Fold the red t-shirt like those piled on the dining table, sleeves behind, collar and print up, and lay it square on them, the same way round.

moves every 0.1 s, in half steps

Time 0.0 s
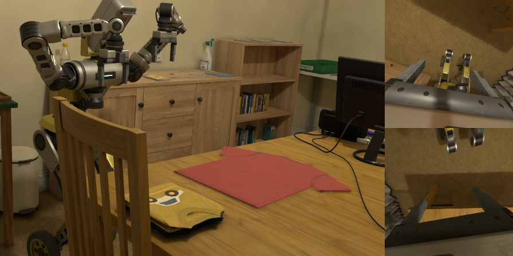C515 R429576685500600500561500579110e361535666 L472560761500600500439500421110e477524831

hold
B503500499
B510500498
B519500496
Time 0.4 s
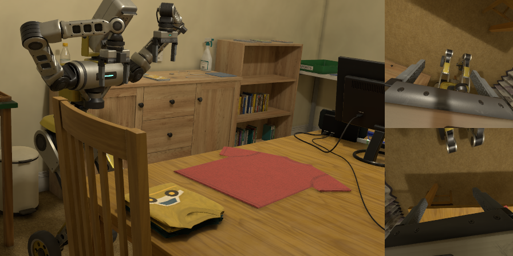C515 R431576684500600500561500579110e362535665 L473560760500600500439500421110e479524830

B529500494
B539500491
B547499490
B554499488
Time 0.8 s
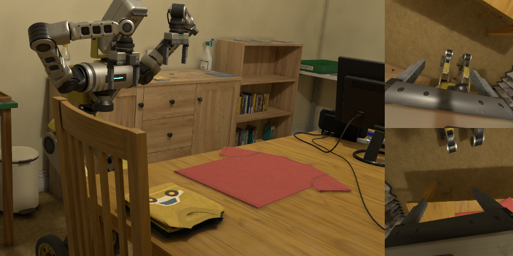C515 R442576672500600500563500577110e372535656 L487560746500600500437500423110e492524818

B559499487
B564500486
B567499485
B569499485
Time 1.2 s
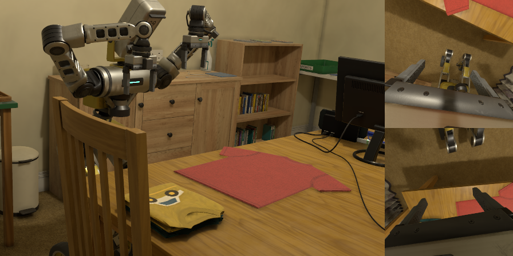C515 R459576652500600500567500574110e388535640 L507560725500600500433500425110e515524796

B569499485
B568499485
B565499485
B562499486
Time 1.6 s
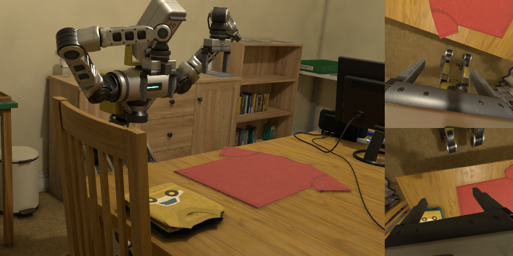C515 R476576630500600500570500571110e404535622 L527560701500600500430500429110e539524772

B557499487
B550499489
B543500491
B534500492
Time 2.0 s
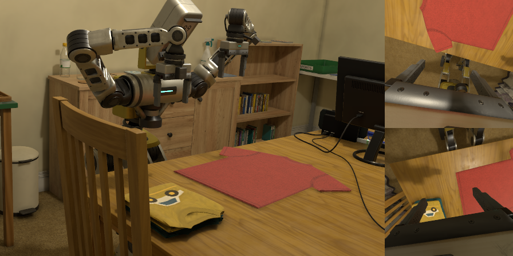C515 R488576615500600500572500569110e416535607 L541560683500600500428500431110e556524753

B525500494
B516500496
hold
hold
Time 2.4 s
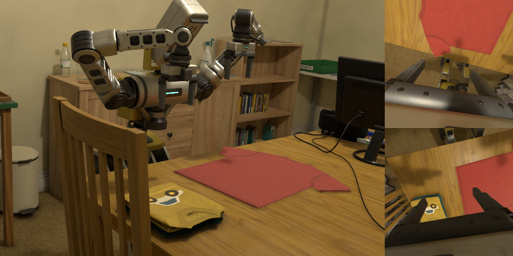C515 R491576610500600500573500568110e420535602 L545560678500600500427500432110e562524746

hold
hold
hold
hold
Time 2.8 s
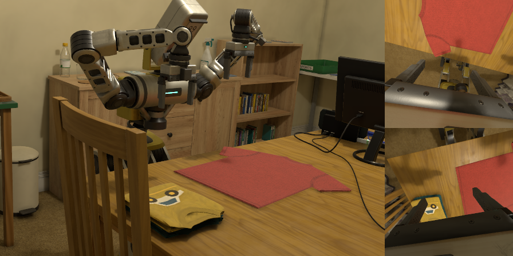C515 R491576610500600500573500568110e420535602 L545560679500600500427500432110e561524746

R504510507500500500494 L501512506502496502494
R509520516500500500485 L502526510503490504485
R515528524 L505536515503486504500
R516534527500498500490 L505540517505486505491
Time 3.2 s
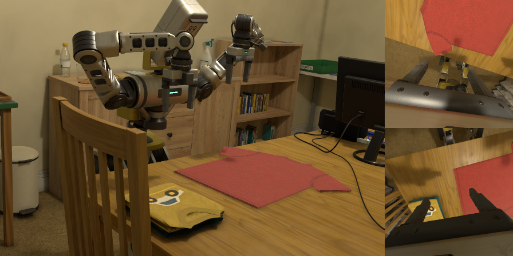C515 R493580614500600500573500568085e422535602 L545566681498600502432500426086e563526748

R518540529 L506548519505484505500e525526511
R518544531500498500489 L504556520505482505489e529534515
R519550533 L504564522505480507500e526534519
R518554531500500500491 L504568522504480507491e521530522
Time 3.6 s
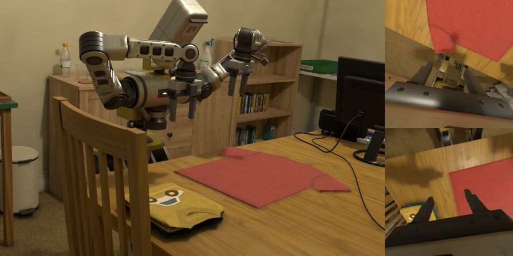C515 R497591621500600500572500569065e427535601 L546578686493600505443500418066e569532751

R518558529 L502572522504480507500e523536522
R516560529500498500493 L500576522504480507493e530548517
R516562527 L500582522503482505500
R513564524502498500495e532506496 L500582520503482504495
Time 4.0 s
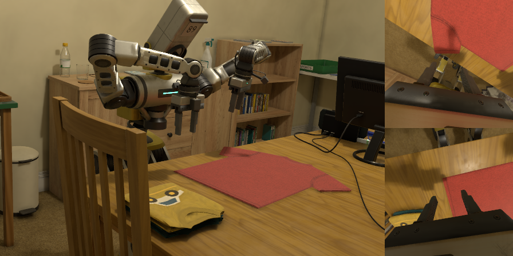C515 R500604627499600500571501570053e434536600 L546595690487599506455500410054e574541755

R510566518 L498582519503482504500
R507564513 L497582517503484504500
R506562509 L497582515501486504500
R503560505 L496578511500488502500e520544506
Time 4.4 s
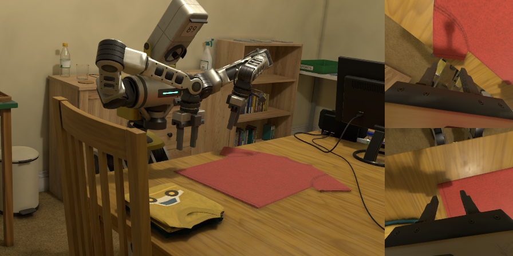C515 R502618629499600500571500570053e440539599 L546613694484598506466500406054e578549758

R501558504 L494572509500490500500e519544502
R500554500 L494568509500490500500e516544501
R500548500 L493562507500492500500e514536499
R500544500 L495556505500494500500
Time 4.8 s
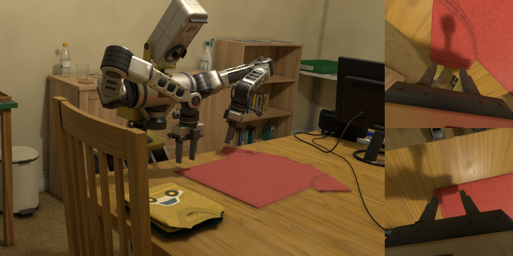C515 R502629630500600500571500570053e445543597 L544627696483598505473500404054e581558758

R500538500 L495548505500494500500
R500530500 L497538505e508530500
R500516500 L498520502
hold
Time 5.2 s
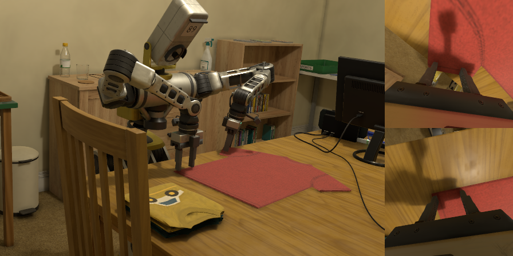C515 R502634630500600500571500570053e448546596 L544634696483598505475500403054e583563757

L500500500
hold
L500502500
R500508500 L500508498
R502512500 L502518498
R502512502 L502520498
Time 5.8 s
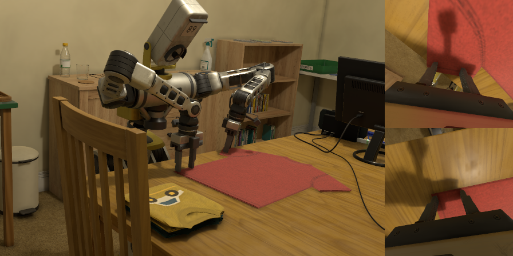C515 R502636630500600500571500570053e448546596 L544636696483598505475500403054e583564756

R502506502500500498497 L502516498500500500497
R502504502500500500509 L504512497
L504508497
L504506499
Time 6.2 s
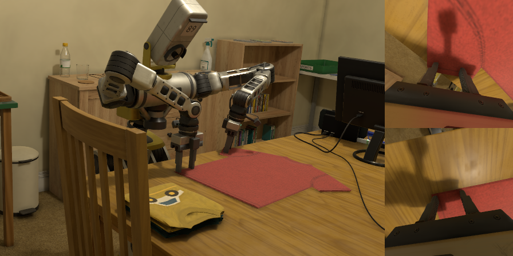C515 R502636630500600500571500570052e449547596 L544636696483598505475500403051e583564756

R500504500
L504504499
hold
R500504500500500500500
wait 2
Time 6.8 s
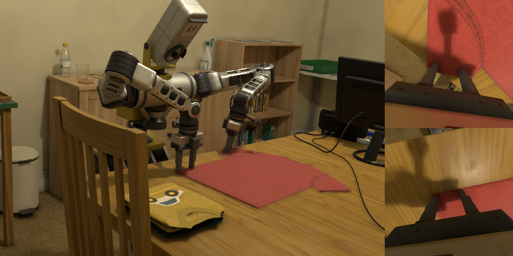C515 R502636630500600500571500570052e449547596 L544636696483598505475500403051e583564756

R502504502500500500490 L500504498500498500492
R505504503500500500490 L499504496
R505502505500500500490 L499506494500500500494
R505504505 L498506492
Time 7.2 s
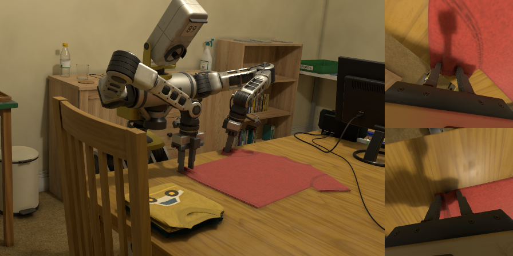C515 R503636631500600499571501570037e450546596 L544636695484599505475500403037e584564755

R505504505502500500494 L498504492500500500493
R505504505 L498506492
R505504505500500500493 L498506492500500500494
R505506505 L498506492
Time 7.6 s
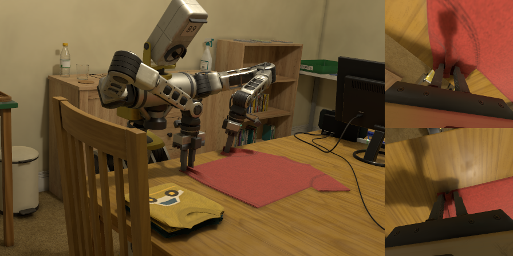C515 R504636631500600499571500570024e451546596 L544636693484599505475501403024e584563753

R505506505502500500494 L496506493498500502493
R505504507 L496504493
R505504507502500502493 L499504494500500500494
R505506507 L499504494
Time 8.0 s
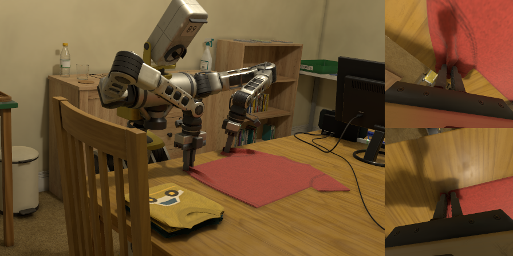C515 R505636633500600500571500570011e452547597 L543636692484599504475500403012e584563752

R505506505500500500496 L498504492500500500495
R505504505 L498504492
R505504505500500500495 L499506494
R503506505 L499506494
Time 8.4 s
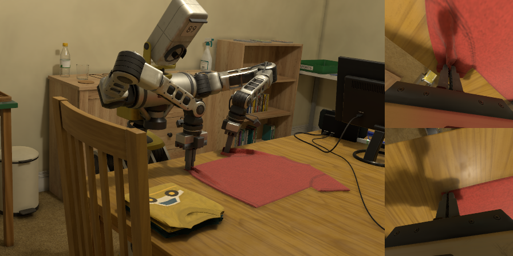C515 R506636633500600499571501570003e454546597 L543636691484599504475500403005e584562750

hold
L499504496
hold
hold
R500506502
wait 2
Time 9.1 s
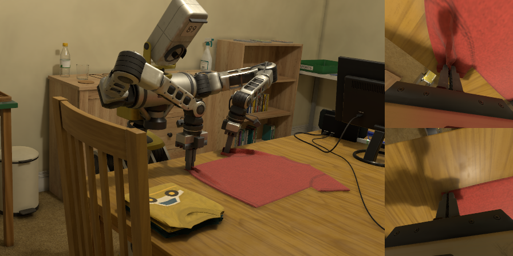C515 R506636634500600499571501570003e454546598 L543636690484599504475500403005e585562749

R500500502504500499500 L500496500500502502500
R500496502504500501500 L500486500500504502500
R502492500 L502478498500506502500
R502486498503500504500 L503472495500508502500
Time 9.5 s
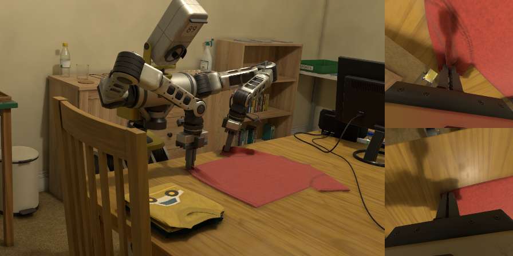C515 R506635634500600501571500570003e454547597 L543633690483598505473500404005e584562750

R503484495505500503500 L507468493500508502500
R505482495505500503500 L510466490500510502500
R507482493505500505500 L514464487500512502500
R509480492505500507500 L517462482500514502500
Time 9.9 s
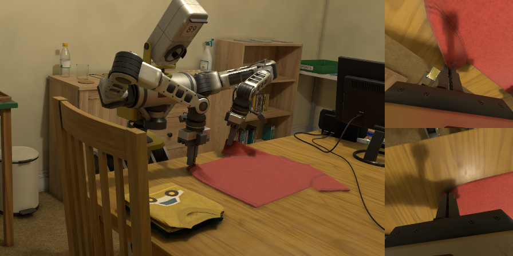C515 R507631633497600505571499570003e452547597 L545626688482598506466500406005e584559750

R510480490505500507500 L522462477500516502500
R514480487507500507500 L526462475500516502500
R517480482508500509500 L531464469503520504500e497478474
R518482480510500508500 L535466462503522504500
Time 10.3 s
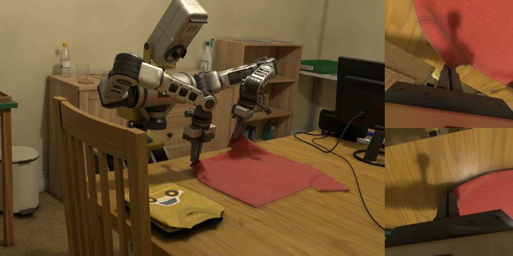C515 R510627630491599510571500570003e453548596 L551618683481598510454500411005e583556746

R520484480510500508500 L540468457503524504500
R522486477510500510500 L544472457503524504500
R524488477510500510500 L548480454503526504500
R524490475510500510500 L547486450503528504500
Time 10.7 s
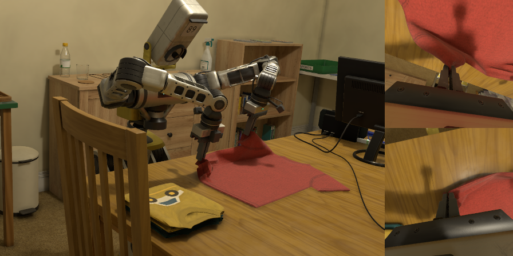C515 R515623625484597518571499570003e457551596 L560611673480597515439500421005e583554736

R525494473511500512500e530514506 L547492448503528504500
R526498475511500512500e536516509 L549500450503526504500
R524502477510500510500e534520508 L548508454503526504500
R522506477510500510500e534524508 L546514454502526502500
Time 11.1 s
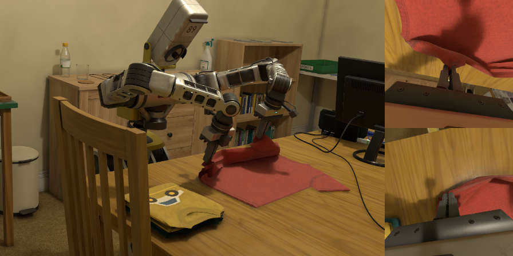C515 R520623620476594525571499570003e464555598 L570611662480596522424499435005e582556723

R520508478510500510500 L542520457502524502500
R520512480510500508500 L537524462502522502500
R517514482508500509500 L532528467502522502500
R514514487505500507500 L527532470502520500500
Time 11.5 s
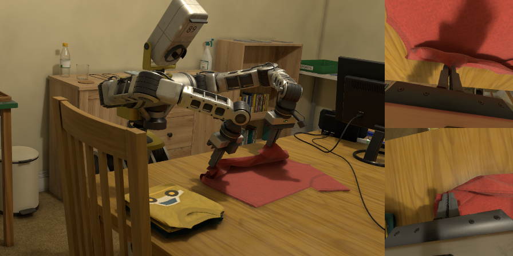C515 R524625615469589532571499570003e471561599 L579616654483595527414499449005e580560711

R512516489505500507500 L524534475502516500500
R510516490505500505500 L518534480502514500500
R507516493505500505500 L516534487502512500500
R505516495505500503500 L510532490500510500500e495512483
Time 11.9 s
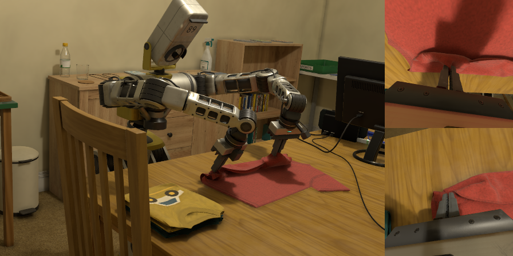C515 R526628613465587536571500570003e475566601 L583623650486594531409500459005e578564704

R504516497503500504500 L507530493500510500500e495510485
R504514497503500504500 L505528495500508500500e496508491
R502512498 L504524497500506500500e498510492
R500510500502500502500 L502520498500504500500
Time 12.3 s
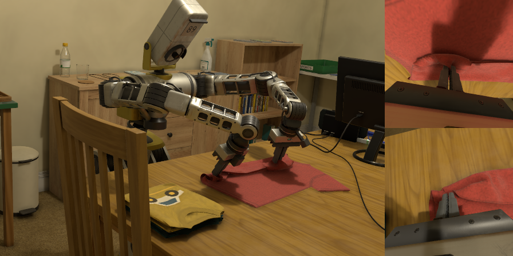C515 R527631613463585538571499570003e478569602 L584629649487594531407499464005e578566701

R500506500 L500512500
hold
hold
hold
R500498500 L498490502
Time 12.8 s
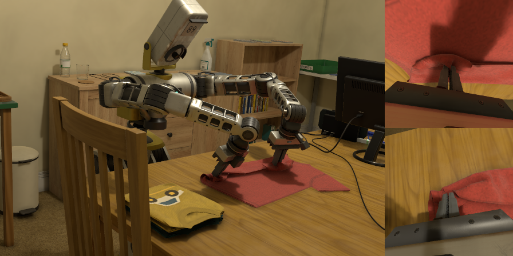C515 R527632613463584538571499570003e478570603 L584631648488594532406499465005e578567701

R498494502 L497482507
R498490502500500502500 L496474511502498500500
R498488502 L496472513502496500500
R499488504500500502500 L495472515500494500500
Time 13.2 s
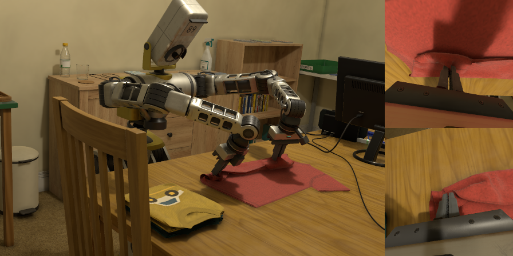C515 R527630613462584539571500570003e478569603 L583626650487594532407500464005e578565703

R497490505 L493474518500494500500
R497494507503500504500 L490480520500494500500
R495496507 L490486522500492500500
R495498507503500504500 L489494525500490500500
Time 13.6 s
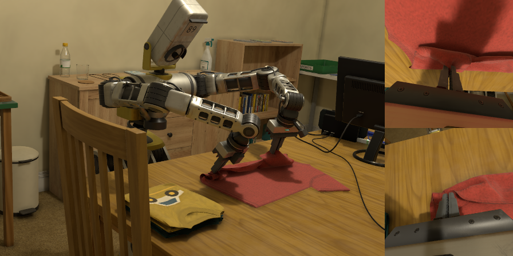C515 R526629614460583540571500570003e478568603 L582621655486594531409500459005e580562709

R495498505503502504500 L487498525502490502500
R495502507505500503500 L485502525502490502500
R493502507505500503500 L485502525500490500500
R493502507503500504500 L486504523500490500500
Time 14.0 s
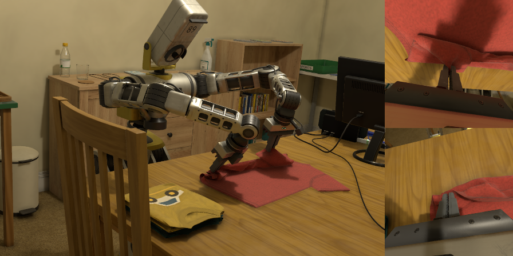C515 R525629616459581542571500570003e478569602 L578621660483594531412500452005e582561715

R495502507503500504500 L486504521500490500500
R497504505503500504500 L487506519500492500500
R497502505503500504500 L491504514500494500500
L495502507
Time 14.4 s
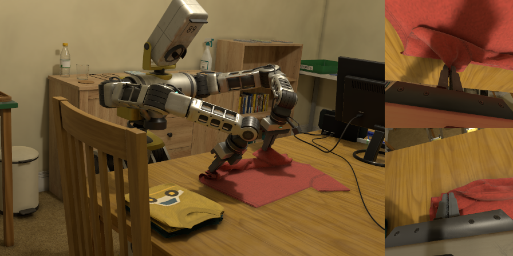C515 R524629617457579543571500570003e478570603 L576622664482594529415500447005e583561720

L498502502
R500502500
hold
hold
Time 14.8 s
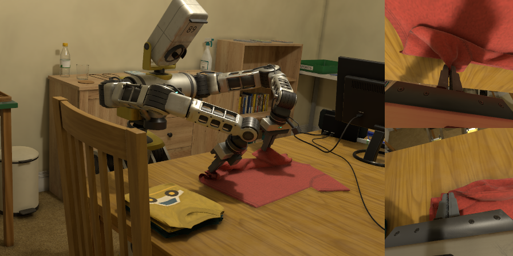C515 R524629617456579544571500570003e478570603 L576623664482594529415500447005e584561720

hold
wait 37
R496498503497500496500 L493496505498494500500
R493494507495500493500 L486494511498490498500
R490492510492500491500 L481492516498486498500e502486528
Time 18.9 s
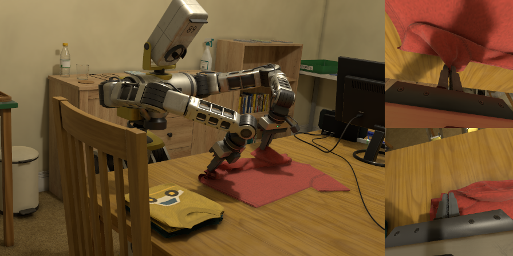C515 R523629618459581541571500570003e476568601 L574622666481594527418500443005e584561722

R488492511490502492500 L477494519498484498500
R486494513488502490500e469468488 L474494522495482497500
R485494515487500488500e467462490 L470494524495482497500
R481494518487500486500 L467496527497480496500
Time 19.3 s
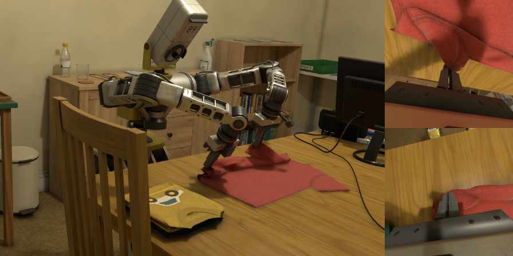C515 R520627621466588534571500570003e470562599 L568621671480595522426500432005e584559729

R481496518487500484500 L465498527497476496500
R481498518487500484500 L465498527495474497500
R479498518485500485500 L463498530495476497500
R478500521485500485500 L461502530497476496500
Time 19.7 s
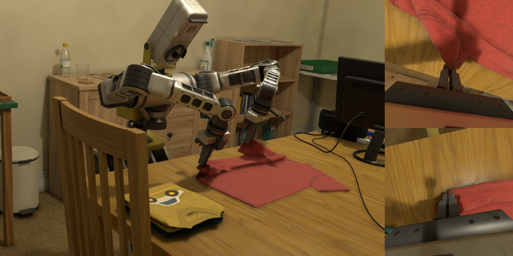C515 R515627625477594524571500570003e462555596 L560620677479597515440500420005e585558738

R478504521485500485500 L460508532497474496500
R478508521485500487500 L461514530497472496500
R480510520485500487500 L463520530497472496500e496500531
R479514518487500486500 L465524529499476496500
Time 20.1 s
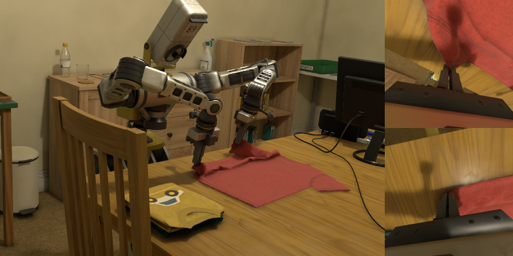C515 R511629630487598513571500570003e456550596 L551624684480598509457500410005e584559746

R481514516487500486500 L467524527499478496500
R485514515487500488500e491480508 L470524522499480496500
R486514513490500490500e496480509 L475526519499484496500
R488516511490500492500e499488506 L481528516500488498500
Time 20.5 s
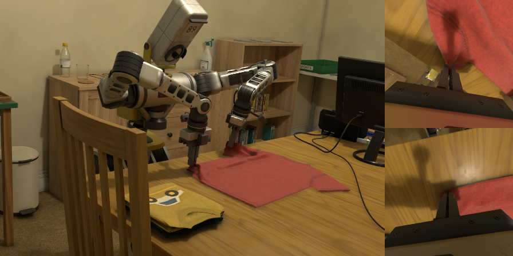C515 R507632633496600505571500570003e453546597 L545629688482598506470500405005e584560749

R489518508493500493500e501494504 L482528514500490498500
R491516508495500495500 L486528511500492498500
R493512505495500495500 L489522508500494498500
R496508503 L495512505
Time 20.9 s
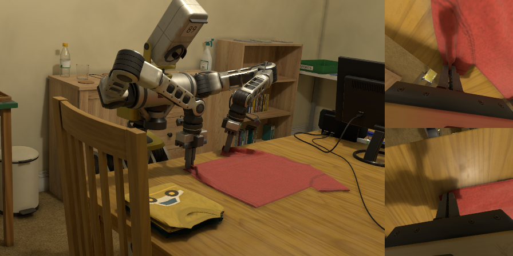C515 R505635634500600500571500570003e453545598 L543635691483598505475500403005e584562750

hold
L500502500
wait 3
R500502500 L500502500
R500506500 L500506500
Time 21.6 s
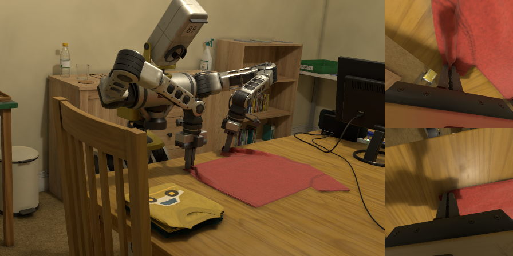C515 R505635634500600500571500570003e454545598 L542635691483598505475500403005e585563750

R500506498500500500510 L500506502500498500507
R497502496500500500509 L501502506
R493500493500500500507 L504502507500500500508
R493500493 L504502509
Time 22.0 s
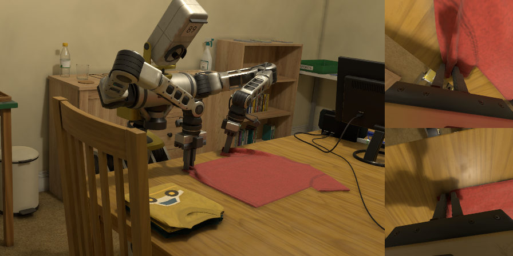C515 R505636634500600500571500570014e453546597 L543636692483598504476500403020e584563751

R493500493500500500514 L502500508500500500507
R495502493 L502502508
R495502493500500500508 L502502508500500500508
R493500493 L502500510
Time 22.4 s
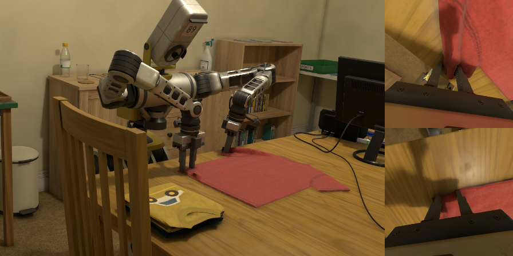C515 R504636632501600500571499570036e451546597 L543636693483598504476500403035e584564753

R493500493500500500508 L502500510500500500507
R495502493 L502502510
R495502495500500500508 L504502507500500500508
R493500495 L504500507
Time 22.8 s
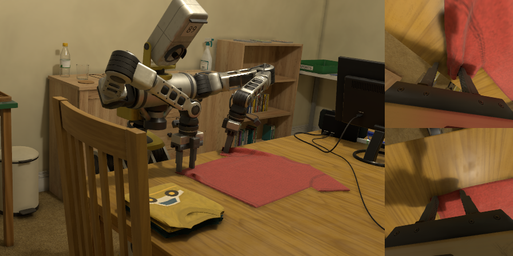C515 R502636631501600500571499570052e449546596 L544636695483598504476499403050e584565756

R495500495 L501500506
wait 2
R500502500
hold
L500498500
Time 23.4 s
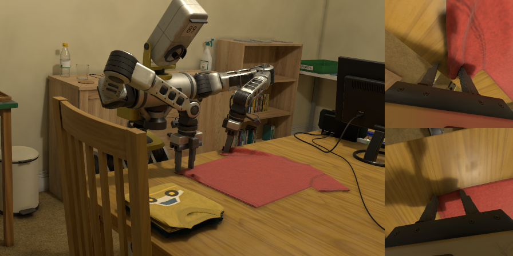C515 R502636630501600500571499570052e448546596 L544635696483598504476500403050e583565757

L500494500
L500490500502502500500
L500486500
L502486498500500500492
